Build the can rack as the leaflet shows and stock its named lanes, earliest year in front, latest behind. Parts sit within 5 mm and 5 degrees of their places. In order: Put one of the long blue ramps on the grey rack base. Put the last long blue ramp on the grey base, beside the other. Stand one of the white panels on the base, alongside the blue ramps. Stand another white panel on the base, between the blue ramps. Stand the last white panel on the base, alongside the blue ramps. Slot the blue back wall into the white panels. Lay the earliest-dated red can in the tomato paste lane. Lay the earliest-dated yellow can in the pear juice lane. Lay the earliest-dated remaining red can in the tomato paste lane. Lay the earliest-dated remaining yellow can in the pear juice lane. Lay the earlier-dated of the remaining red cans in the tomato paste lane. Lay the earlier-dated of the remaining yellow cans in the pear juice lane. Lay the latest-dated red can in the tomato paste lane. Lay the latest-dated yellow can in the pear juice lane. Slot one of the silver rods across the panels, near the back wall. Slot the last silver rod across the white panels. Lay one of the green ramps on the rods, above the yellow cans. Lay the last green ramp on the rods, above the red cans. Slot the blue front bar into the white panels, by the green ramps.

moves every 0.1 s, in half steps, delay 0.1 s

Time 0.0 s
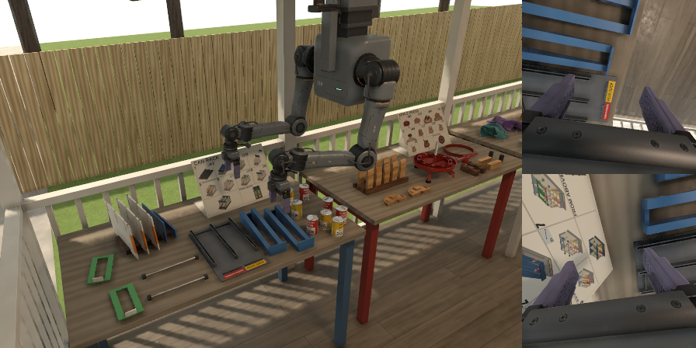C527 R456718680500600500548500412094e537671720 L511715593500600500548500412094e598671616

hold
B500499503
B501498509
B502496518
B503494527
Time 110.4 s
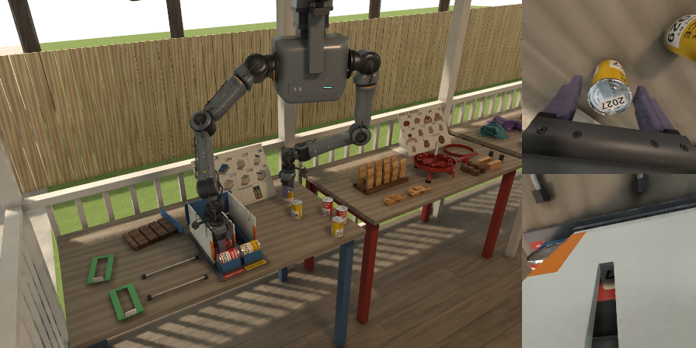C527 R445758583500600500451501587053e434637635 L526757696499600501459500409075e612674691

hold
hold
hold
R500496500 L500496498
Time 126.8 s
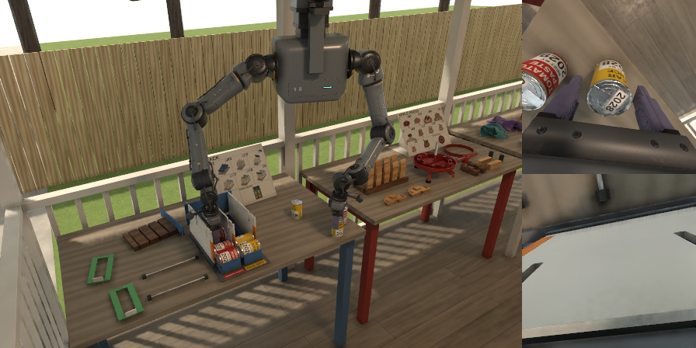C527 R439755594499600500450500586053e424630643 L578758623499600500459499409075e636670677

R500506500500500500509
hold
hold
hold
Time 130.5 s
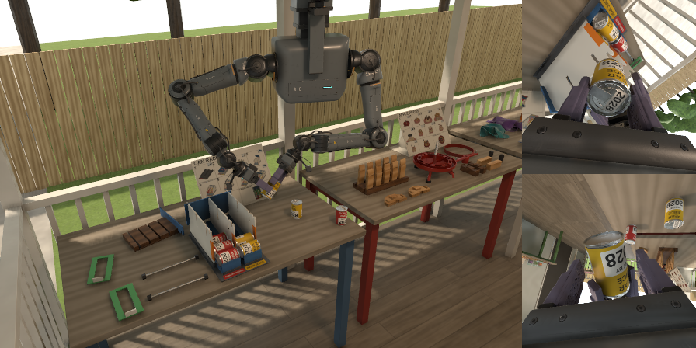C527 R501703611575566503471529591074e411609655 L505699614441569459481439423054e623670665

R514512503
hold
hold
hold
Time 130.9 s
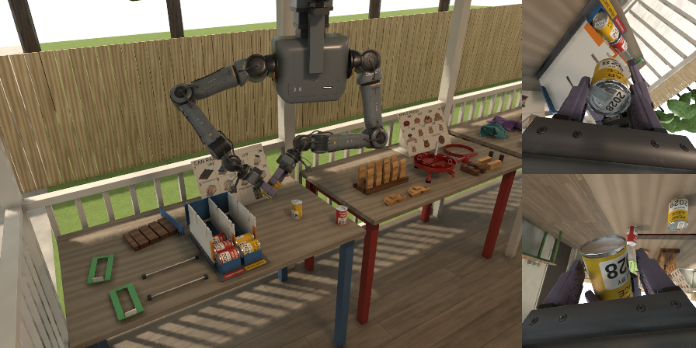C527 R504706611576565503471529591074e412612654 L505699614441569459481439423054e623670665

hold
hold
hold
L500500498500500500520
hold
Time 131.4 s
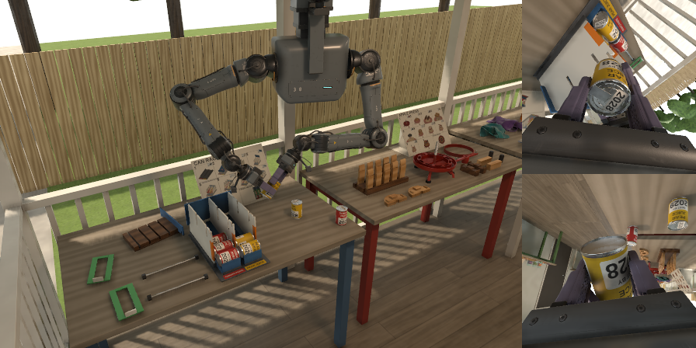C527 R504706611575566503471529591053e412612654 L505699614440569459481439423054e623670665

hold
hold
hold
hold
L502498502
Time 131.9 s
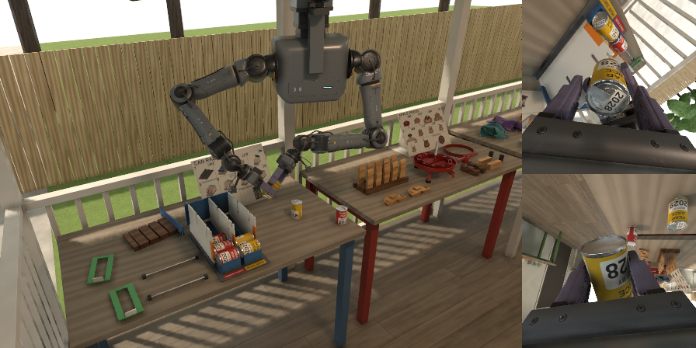C527 R504706611575566503471529591053e412612654 L505699613440569459481439423074e623670665

L509490507
R498500498 L519482513
R490508495500500502500 L535486518502500498500
R479514491498500506500 L548500523506500494500
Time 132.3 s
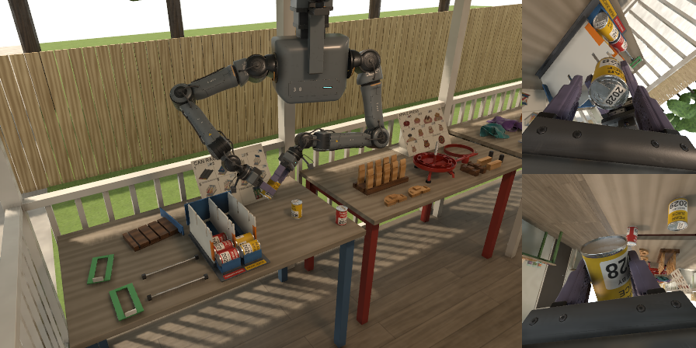C527 R504707611575566503471529591053e412612654 L508697615441569459481439423074e625670666

R468514494499498516500 L564524528509500485500e531506542
R454514495498498526500 L578546533513500481500
R439516494496496536500 L589560534517500479500
R427518495497496542500 L597566535516500475500
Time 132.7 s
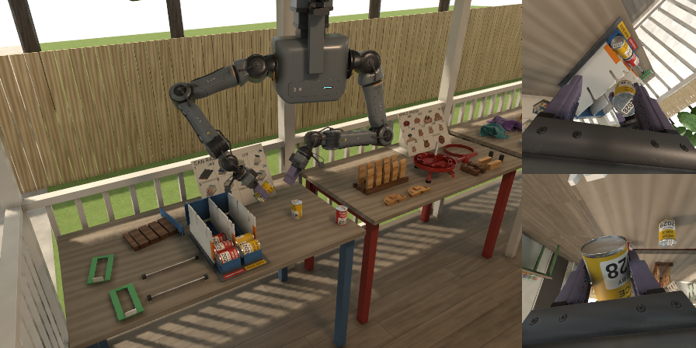C527 R495710610564577503466525590053e412611653 L524703622449579465475448419074e633671675

R415520494495496548500 L599566537516500475500
R411520494496494552500 L599566537518500475500
R413518494495494550500 L599566539518500475500
R417516492495496548500 L599566537518500475500
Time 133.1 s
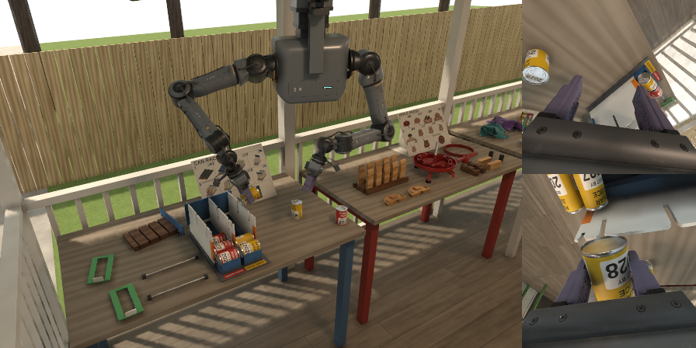C527 R477715608532595502455514588053e411608653 L546718630465591476466464413074e638671687

R427512493497496542500 L601566537518500475500
R443510494498496534500 L599564537518500475500
R464514498500498522500 L599562539518500475500
R480518501499500512500 L595560538516500475500
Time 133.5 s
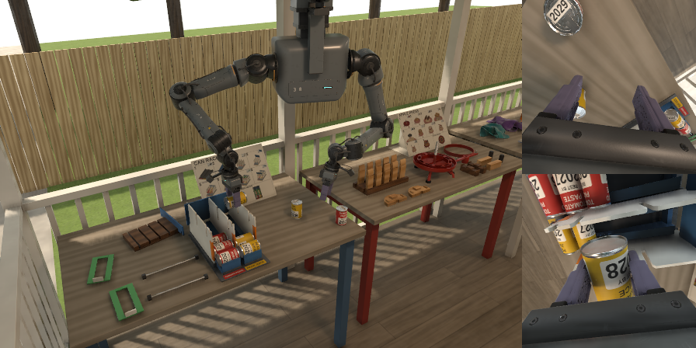C527 R462717607504600500450502587053e412610651 L568732638483598489461483409074e640670697

R490512501 L582554532514500477500
R498502498500500502500 L568546525513500481500
L545536517509500489500
L525528510504500494500
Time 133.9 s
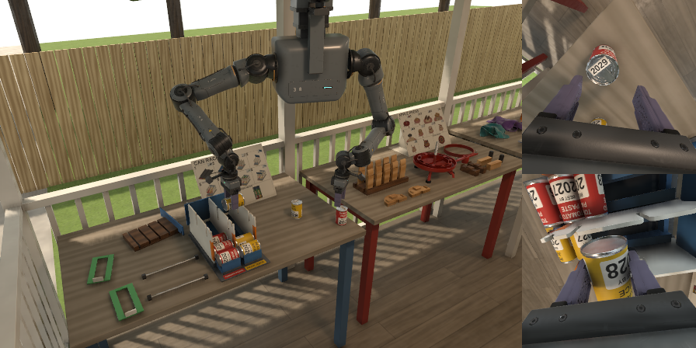C527 R460720607500600500450500587053e413612650 L585743645498600499460498409074e643668701

L508516503
hold
hold
hold
L500500500
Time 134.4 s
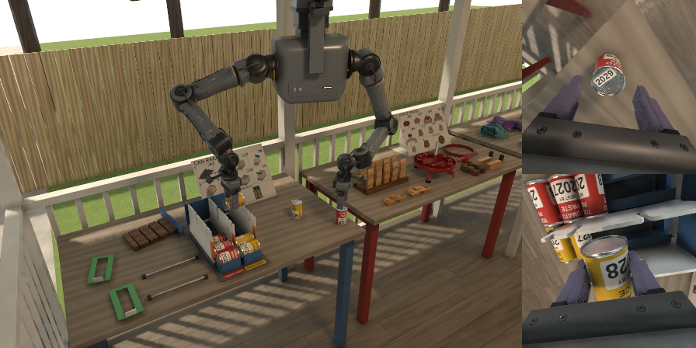C527 R460720607500600500450500587053e413612650 L587746646499600500460500409074e646667699

hold
R500508500 L500504500
R500524500 L500514500
R500544500 L502524502
R500566498 L502528502
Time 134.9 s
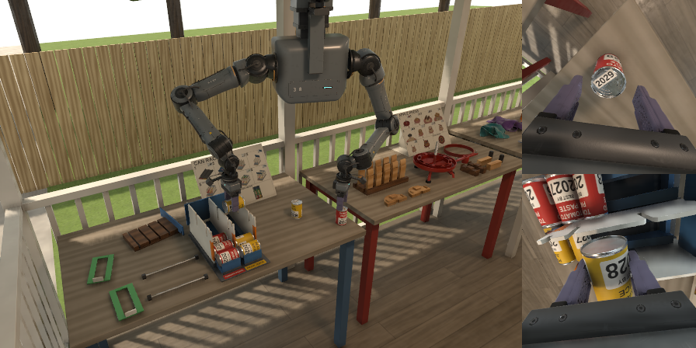C527 R460723607500600500450500587053e414613649 L587748646499600500460500409074e647667698

R500582500 L502530502
R500588500 L500528500
R500586500 L500526500
R500582500 L500522498
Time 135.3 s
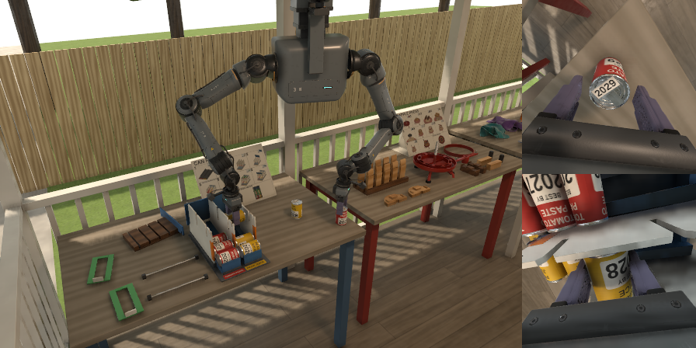C527 R460742607500600500450500587053e418623647 L587755646500600500460500409074e650666694

R500566500e525534488 L500514500
R500542500 L500506500
R498524498
R500518500
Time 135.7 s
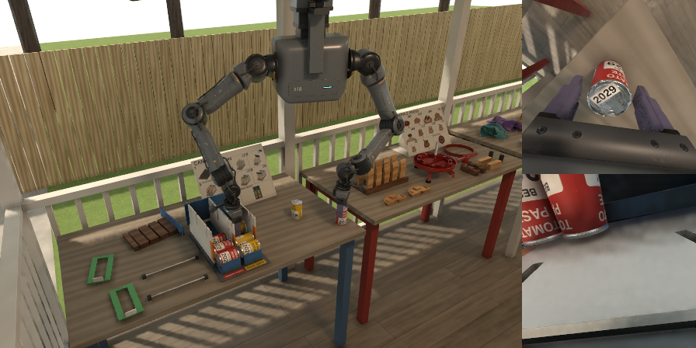C527 R460755607500600500450500587053e424631645 L587757646500600500460500408074e651665693

R500510500500500500510 L498500500500500500468
R500504500500500500509
hold
hold
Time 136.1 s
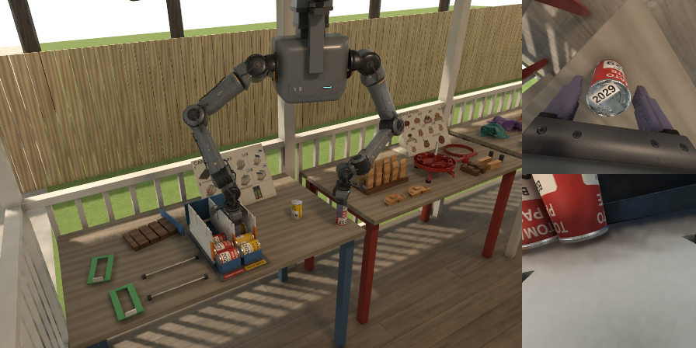C527 R460757607500600500450500587053e425632645 L587757646500600500460500408066e651666693

hold
hold
R500492500 L496490500
R500476500 L492476497500500502500
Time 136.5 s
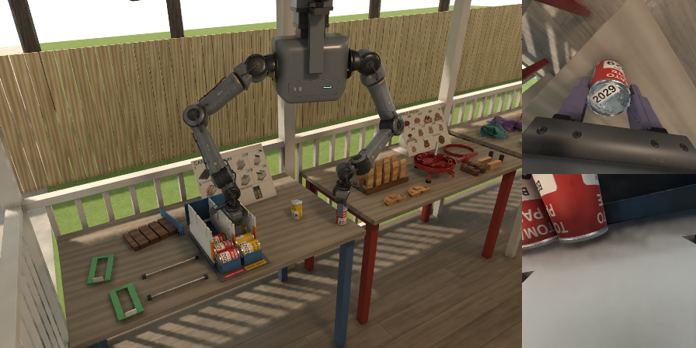C527 R460757607500600500450500587062e425632645 L587757646500600500460500409054e651666693

R500454498 L471464488497500508500
R498428500 L444454478491500513500
R498408500 L420444467487500517500
R498394500 L401436461486500523500
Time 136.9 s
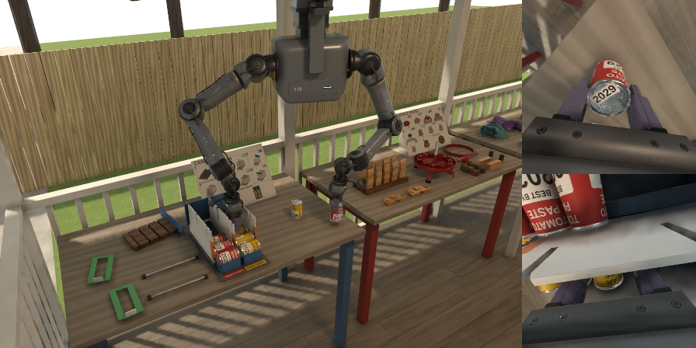C527 R460744607500600500450500587062e421627646 L578748643493600495460493409054e649666694

R506398500502500494512 L395432457484500525500
R518410503503502486500 L393428455482500525500
R534424506504502472500 L393428457482500525500
R553434506505504458500 L393428457482500525500e470510470
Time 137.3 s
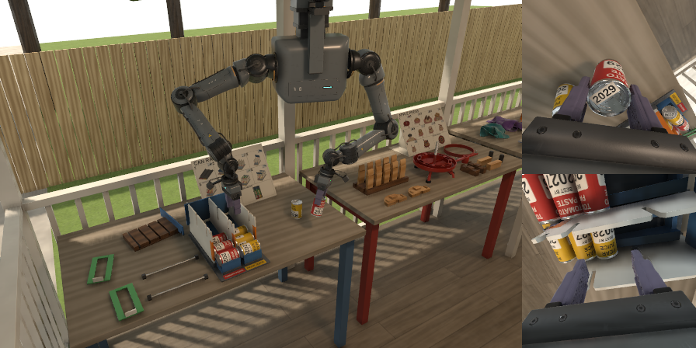C527 R463723607508600500451503587062e414614650 L555733633474595483463474411054e643669689

R563436508505504450500 L393428457482500525500
R569432509504504444500 L393426457482500525500
R571430509506506441500 L395424455482500525500
R567432507506506443500 L395426457484500527500
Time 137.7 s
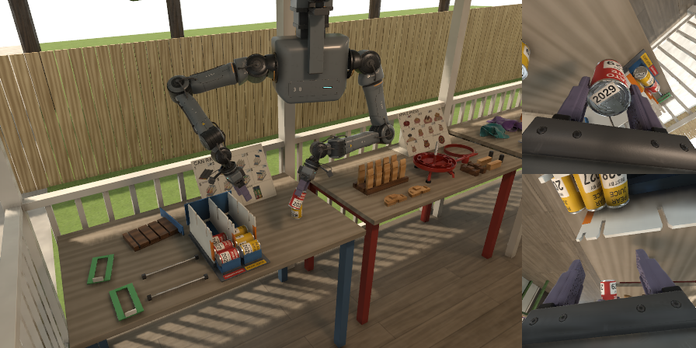C527 R477708609544590503458518589074e410604656 L531717624457585471470456416054e636671681

R559440506505504450500 L401430461484500525500
R550454505503502460500 L411436464485500521500
R542476503502502472500 L432450473487500517500
R538498503501502484500 L453466481491500513500
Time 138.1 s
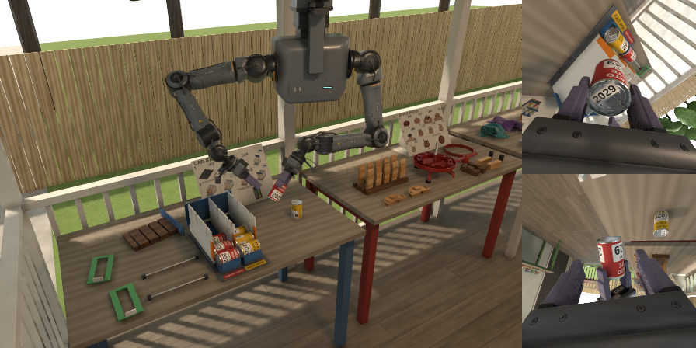C527 R489697610571570504468528591074e408599659 L510703615443573462479442421054e626671671

R528508502499502492500 L475482490
R512506501 L490492497498500502500
hold
hold
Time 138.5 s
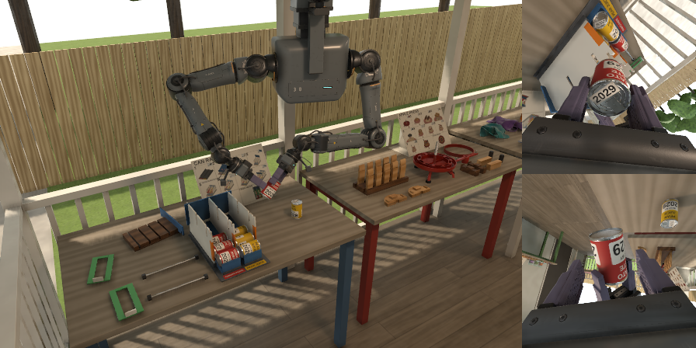C527 R494698611575566503471529591074e409602658 L505699614440569459481439423054e622671667

hold
R512510501 L500498498500500502500
R524520504502502500500
R534528504 L502500500
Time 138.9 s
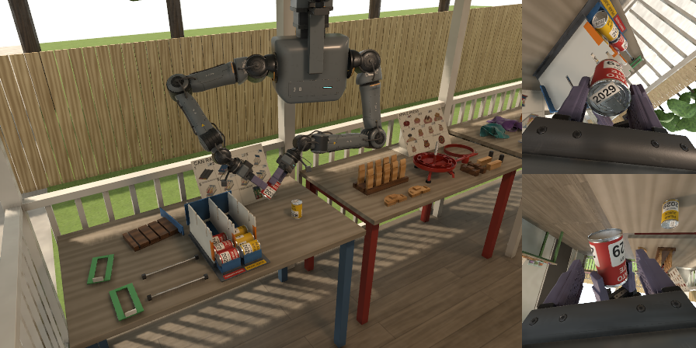C527 R495699611575566503471529591074e409603658 L505699613440569459481439423054e622671667

R536530502
R530528502
R524522502500500500468
R512512501
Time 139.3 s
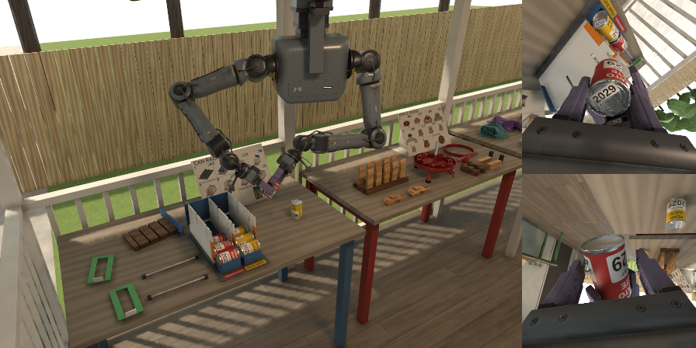C527 R503705612575566503472528592074e411610655 L505699614440569459481439423054e622671667

hold
R500500498
hold
hold
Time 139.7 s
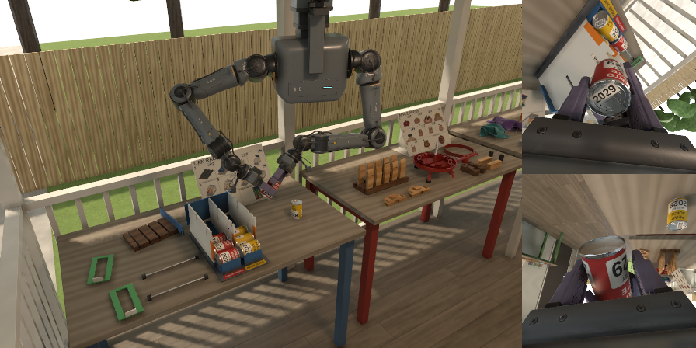C527 R504706612575566503472529592057e412612654 L505699614440569460481439423054e622671667

hold
hold
L500500498500500500520
hold
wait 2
